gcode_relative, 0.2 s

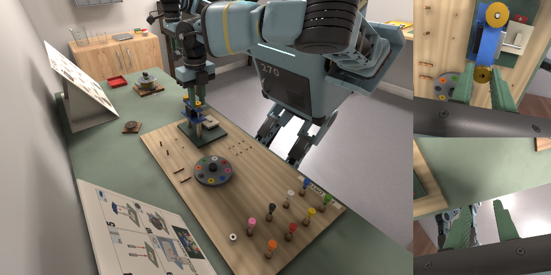R 402 -310 232, 0 0 -100, -7 -100 0, 32. L 495 -10 170, 1 0 -100, -100 0 -1, 23. Base. Camera 800 510 522, -42 -65 -64, -83 56 -3

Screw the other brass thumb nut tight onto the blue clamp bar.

T2 G91 G1 X0.4 Y0.6 Z-3.5 A0.0 B0.0 C-1.0 S0.1
